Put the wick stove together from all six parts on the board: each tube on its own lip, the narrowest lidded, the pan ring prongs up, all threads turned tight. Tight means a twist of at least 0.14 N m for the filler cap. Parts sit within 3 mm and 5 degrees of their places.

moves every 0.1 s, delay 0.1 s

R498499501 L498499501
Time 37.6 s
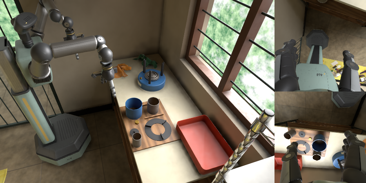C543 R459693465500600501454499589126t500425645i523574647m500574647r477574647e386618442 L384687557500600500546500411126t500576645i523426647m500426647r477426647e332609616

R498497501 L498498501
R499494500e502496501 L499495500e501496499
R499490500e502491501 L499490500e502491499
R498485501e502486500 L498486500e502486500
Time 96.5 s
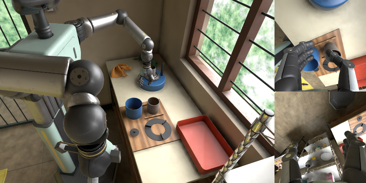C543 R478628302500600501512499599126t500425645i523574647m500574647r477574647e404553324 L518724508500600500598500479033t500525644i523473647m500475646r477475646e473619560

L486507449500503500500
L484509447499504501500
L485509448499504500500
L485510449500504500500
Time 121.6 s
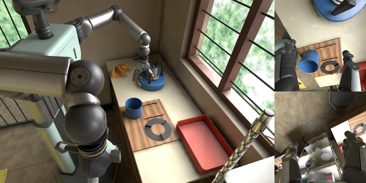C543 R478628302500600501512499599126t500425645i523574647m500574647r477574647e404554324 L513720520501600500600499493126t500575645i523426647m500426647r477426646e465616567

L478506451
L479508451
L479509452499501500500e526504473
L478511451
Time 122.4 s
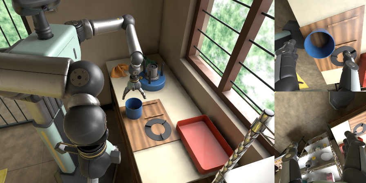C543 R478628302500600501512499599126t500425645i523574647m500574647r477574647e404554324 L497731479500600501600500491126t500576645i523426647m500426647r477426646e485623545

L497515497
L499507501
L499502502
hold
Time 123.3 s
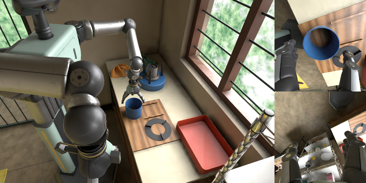C543 R478628302500600501512499599126t500425645i523574647m500574647r477574647e404554324 L496736477500600500600500491126t500576645i523426647m500426647r477426646e486627541

L499499502
hold
hold
hold
L500504500
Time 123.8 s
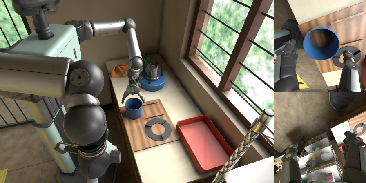C543 R478628302500600501512499599126t500425645i523574647m500574647r477574647e404554324 L496736478500600500600500491126t500576645i523426647m500426647r477426646e486627541

L501509500
L500514501
L500517501
L500515501
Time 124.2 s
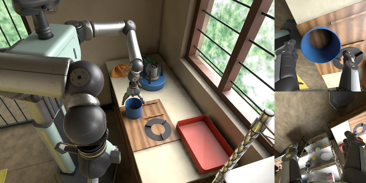C543 R478628302500600501512499599126t500425645i523574647m500574647r477574647e404554324 L496741478500600500600500491126t500576645i523426647m500426647r477426646e487629540

L499512501
L499506501
hold
hold
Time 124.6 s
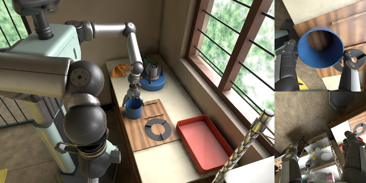C543 R478628302500600501512499599126t500425645i523574647m500574647r477574647e404554324 L496745478500600500600500491126t500576645i523426647m500426647r477426646e487632539

Lt500498500i500502500m500502500r500503500
L499499501500501500500t500495500i500506500m500506500r500506500
Lt500492500i500509500m500509500r500509500
Lt500491500i500509500m500509500r500505500
L499500500t500501500i500504500m500501500r500505500
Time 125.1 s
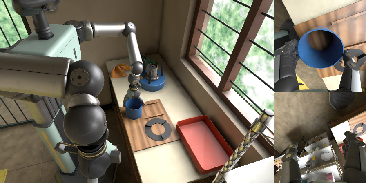C543 R478628302500600501512499599126t500425645i523574647m500574647r477574647e404554324 L496745478500600500599500490121t500571645i523433647m500432647r477433647e487632539

Lt500501500i500499499r500501500
Lt500492503i500502501m500506502r500505501
Lt500480504i500508502m500511502r500509502
Lt500474505i500512503m500514503r500512503
Lt500476504r500512502
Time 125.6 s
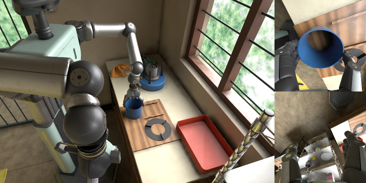C543 R477628302500600501512499599126t500425645i523574647m500574647r477574647e404554324 L496745477500600500599500490119t500569646i523436647m500433647r477436647e487632539

L499498501t500476503i500512502m500516503r500514502
L499493501
L499485501
L500471504e499481507
L502458508e496474513
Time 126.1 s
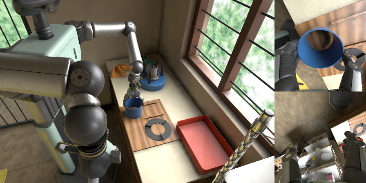C543 R478628302500600501512499599126t500425645i523574647m500574647r477574647e404554324 L496742477500600500599500490118t500568645i523436647m500433647r477437647e487631540

L505453516e491472519
L509452524e486470525
L512456531
L514460536
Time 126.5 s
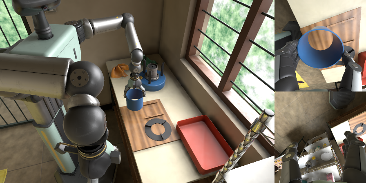C543 R477628302500600501512499599126t500425645i523574647m500574647r477574647e404554324 L499724484500600500599500490118t500568645i523436647m500433647r477437647e482619548

L514465539
L516467542500500500500e475480525
L517469543e476479521
L517472544e477485519
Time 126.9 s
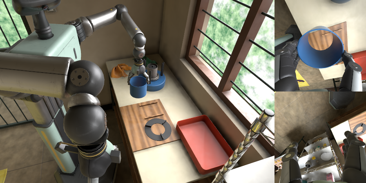C543 R478628302500600501512499599126t500425645i523574647m500574647r477574647e404554324 L506708501500600500599500490118t500568645i523436647m500433647r477437647e472610561

L517475545e480488515
L518477546e483488511
L519478547e485490509
L520480548500500499500
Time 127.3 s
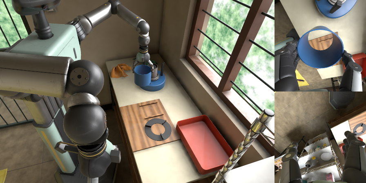C543 R477628302500600501512499599126t500425645i523574647m500574647r477574647e404554324 L514697520499600500599501490118t500568645i523436647m500433647r477437647e462604568

L520482549
L519485549
L519487548
L520489550
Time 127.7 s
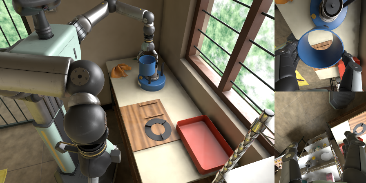C543 R478628302500600501512499599126t500425645i523574647m500574647r477574647e404554324 L523690541500600499599500490118t500568645i523436647m500433647r477437647e457604571

L520493550e509494493
L519498550
L517506544
L513515535
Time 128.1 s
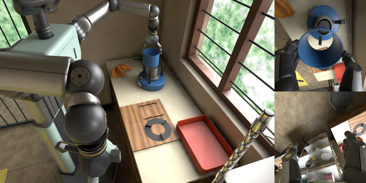C543 R478628302500600501512499599126t500425645i523574647m500574647r477574647e404554324 L531687563500600499599500490118t500568645i523436647m500433647r477437647e459602569

L507517519
L502514507
L499507500
hold
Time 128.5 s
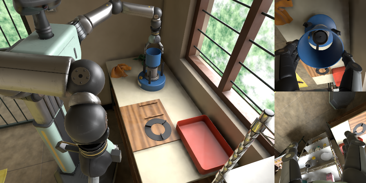C543 R478628302500600501512499599126t500425645i523574647m500574647r477574647e404554324 L536695574499600499599501490118t500568645i523436647m500433647r477437647e464605566

hold
hold
hold
hold
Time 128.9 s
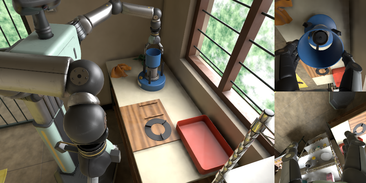C543 R477628302500600501512499599126t500425645i523574647m500574647r477574647e404554324 L535695573500600500600500490118t500568645i523436647m500433647r477437647e464605567

L499498499
hold
hold
L498502499
L499508499
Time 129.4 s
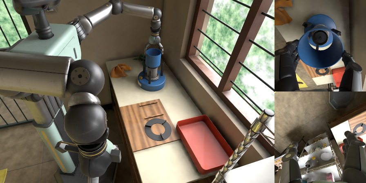C543 R478628302500600501512499599126t500425645i523574647m500574647r477574647e404554324 L536695573500600500600500490118t500568645i523436647m500433647r477437647e464605566

L499518500
L499527500
L499536500
L499539500
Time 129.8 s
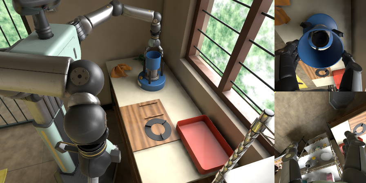C543 R478628302500600501512499599126t500425645i523574647m500574647r477574647e404554324 L536703573500600500600500490118t500568645i523436647m500433647r477437647e465609566

L498535500
L498527499
L498518499
L498511499
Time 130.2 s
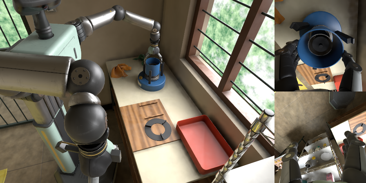C543 R478628302500600501512499599126t500425645i523574647m500574647r477574647e404554324 L536719573499600500599500490118t500568645i523436647m500433647r477437647e468616565

L499503499
hold
hold
hold
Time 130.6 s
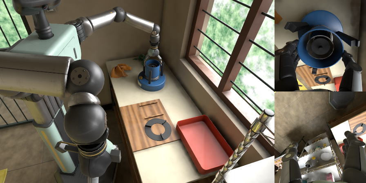C543 R478628302500600501512499599126t500425645i523574647m500574647r477574647e404554324 L536722573500600500599500490118t500568645i523436647m500433647r477437647e468617564

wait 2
L498499499
L498501499
L498503499
L499503499
L499503499
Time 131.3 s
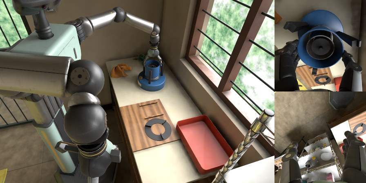C543 R478628302500600501512499599126t500425645i523574647m500574647r477574647e404554324 L535723573500600500599500490118t500568645i523436647m500433647r477437647e468618564

L498503500
L498503500
L498503500
L499503499
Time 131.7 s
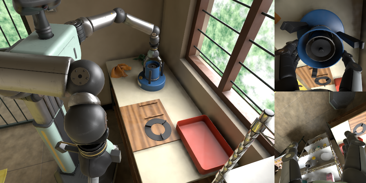C543 R478628302500600501512499599126t500425645i523574647m500574647r477574647e404554324 L535726573500600500599500490118t500568645i523436647m500433647r477437647e469619564

L499503499
L499503499
L498498500
hold
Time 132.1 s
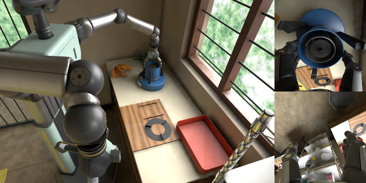C543 R477628302500600501512499599126t500425645i523574647m500574647r477574647e404554324 L536727573500600500600500490118t500568645i523437647m500433647r477437647e469620563

hold
hold
hold
Lt500475504i500510502m500517503r500512502
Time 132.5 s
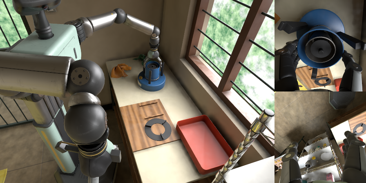C543 R478628302500600501512499599126t500425645i523574647m500574647r477574647e404554324 L535727573500600500599500490118t500568645i523437647m500433647r477437647e469619563

Lt500486503i500506501m500509502r500507501
Lt500499500i500501500m500501500r500501500
Lt500501500i500499500m500499500r500499500
Le500506499
L499497499t500500501i500499500m500499500r500499500
L498494500t500500501i500499500
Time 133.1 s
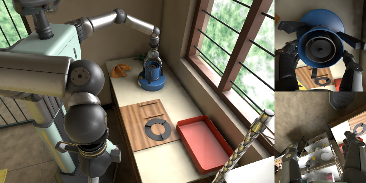C543 R478628302500600501512499599126t500425645i523574647m500574647r477574647e404554324 L535727573500600500599500490122t500571645i523435647m500431646r477435647e469620564

L498489500t500503500i500496500m500496500r500496500
L498485500t500505500i500493500m500495500r500492500
L499484499t500505500i500493500r500492500
L499486499t500503500
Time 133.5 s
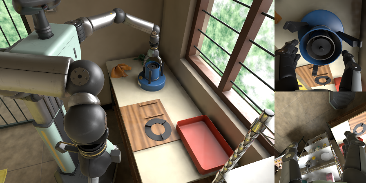C543 R478628302500600501512499599126t500425645i523574647m500574647r477574647e404553324 L535723573500600500599500490126t500574645i523431647m500428646r477431647e468619565

L499491500t500500501r500498500
Lt500499500
hold
hold
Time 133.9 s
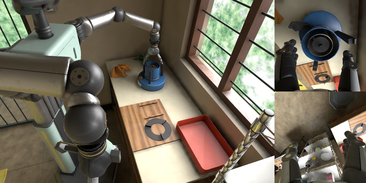C543 R478628302500600501512499599126t500425645i523574647m500574647r477574647e404554324 L535719573500600500599500490126t500577645i523426647m500426646r477426647e467617565

hold
L498497494t500499500i500501500m500502500r500502500
L497496487t500495500i500504500m500506500r500505500
L496498475t500492500i500508499m500509500r500508500
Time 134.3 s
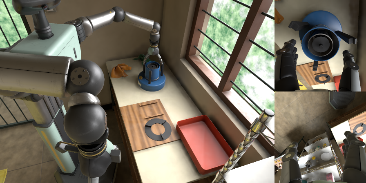C543 R478628302500600501512499599126t500425645i523574647m500574647r477574647e404553324 L535719572500600500599500490126t500575645i523427647m500426646r477426647e467617565

L495501463500501500500t500490500i500510499m500510500r500510500
L494504454t500490500i500510500m500510500r500510500
L494506449500502500500t500491500i500510500m500511500r500511500
L494507447500502500500t500493500i500511500m500511500r500511500
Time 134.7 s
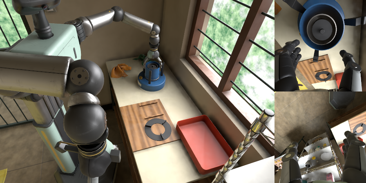C543 R477628302500600501512499599126t500425645i523574647m500574647r477574647e404553324 L534720558500600500599500489110t500565645i523437647m500438647r477437647e466617566

L493509447500502500500t500494499i500511500m500512500r500511500e513501489
L493510447t500494499i500511500m500512500r500511500
L493510448499502500500t500493499i500511500m500505500r500510500
L494510448t500492500i500505500m500505500r500504500
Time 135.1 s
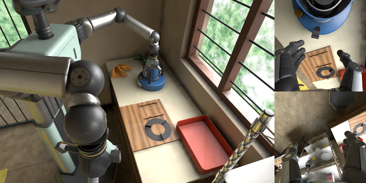C543 R478628302500600501512499599126t500425645i523574647m500574647r477574647e404554324 L531724532500600500599500486086t500557645i523451647m500453647r477452647e472619560

L493511448500502500500t500491500i500505500m500504500r500504500
L494511449t500490500i500502500
L494512449500502500500t500495500i500505500m500504500r500505500
L494512450t500501500i500501500m500501500r500501500e521508471
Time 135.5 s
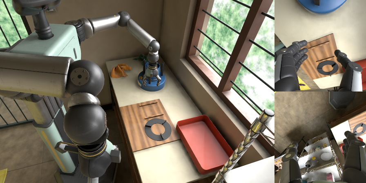C543 R478628302500600501512499599126t500425645i523574647m500574647r477574647e404554324 L529729512500600500599500484075t500549645i523457647m500457647r477456647e478622554

L494512450500502500500t500499500r500501500e521506467
L493513449t500501500
L494514450499501500500t500489500i500505500m500505500r500505500
L493516450499502500500t500499500i500499500m500499500r500499500
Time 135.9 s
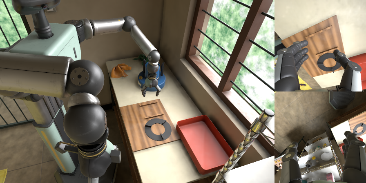C543 R478628302500600501512499599126t500425645i523574647m500574647r477574647e404553324 L527734490500600501598500481072t500548645i523458647m500458647r477458647e487625540

L495514450t500498500i500501500m500501500r500501500
L494515450500502500500t500501500i500497500m500498500r500498500
L494517451500502500500
L494519453500502499500
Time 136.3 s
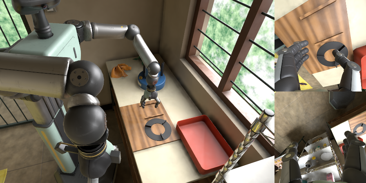C543 R478628302500600501512499599126t500425645i523574647m500574647r477574647e404553323 L524742468499600500598501479068t500544645i523459647m500459647r477459647e493632524

L495520456m500499500r500499500
L495522463500501500500
L497522474500501500500
L498518488
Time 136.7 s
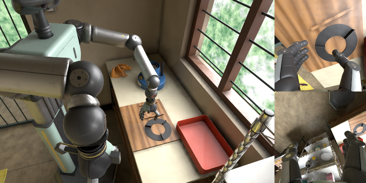C543 R477628301500600501512499599126t500425645i523574647m500574647r477574647e404553323 L522751448500600501597501477069t500544645i523458647m500458647r477458647e495640505

L498514497
L499507502
L499502502
hold
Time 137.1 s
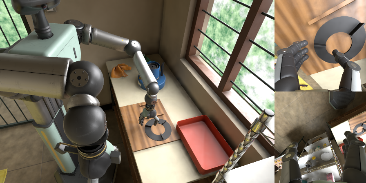C543 R478628302500600501512499599126t500425645i523574647m500574647r477574647e404553323 L522757445500600501597501476069t500544645i523458647m500458647r477458647e494644500

L499499501
hold
hold
L499499502
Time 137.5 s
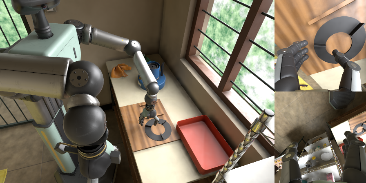C543 R478628301500600501512499599126t500425645i523574647m500574647r477574647e404553323 L522757445500600501597500476069t500544645i523458647m500458647r477458647e494644500

L499499503
hold
hold
hold
L499504501t500497500i500503500m500504500r500503500
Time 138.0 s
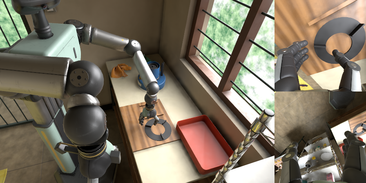C543 R478628302500600501512499599126t500425645i523574647m500574647r477574647e404553323 L522757445500600500597500476069t500544645i523458647m500458647r477458647e494644500

L498510501t500493500i500507500m500507500r500507500
L497516501499501500500t500490500i500510500m500510500r500510500e499508493
L498518501t500488500i500512500m500511500r500512500
L499516501t500488500i500512500m500512500r500512500
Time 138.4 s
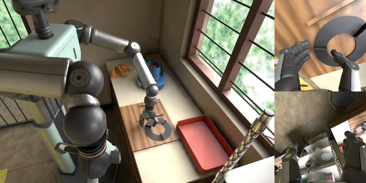C543 R477628302500600501512499599126t500425645i523574647m500574647r477574647e404553324 L522763445500600500597500475056t500538645i523464647m500465647r477465647e493646499

L499511501t500488500i500512500m500512500r500512500
L498506501t500489500i500505500m500505500r500506500
L499501501t500499500i500506500m500499500r500506500
Lt500494498i500502499m500504499r500502499
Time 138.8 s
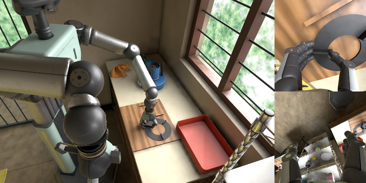C543 R477628302500600501512499599126t500425645i523574647m500574647r477574647e404554324 L522767445500600500597500475040t500529646i523476647m500472647r477477647e492649497

Lt500484495i500508498m500512497r500507498
Lt500473490i500512496m500517495r500512496
Lt500471488i500512496m500518495r500512496
Li500513496m500519495r500513496
Lr500514496
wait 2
L499497501
L499492501
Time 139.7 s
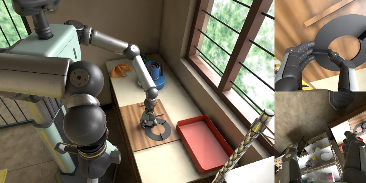C543 R477628302500600501512499599126t500425645i523574647m500574647r477574647e404554324 L521767445499600500597501475037t500527645i523477646m500473647r477478646e492649497

L500484500
L500478500
L499481501
L499485501
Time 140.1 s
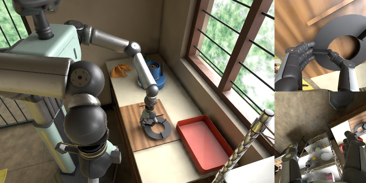C543 R478628302500600501512499599126t500425645i523574647m500574647r477574647e404554324 L521761445499600500597501475037t500527645i523477646m500473647r477478647e493646499

L499492501
hold
L500498501
hold
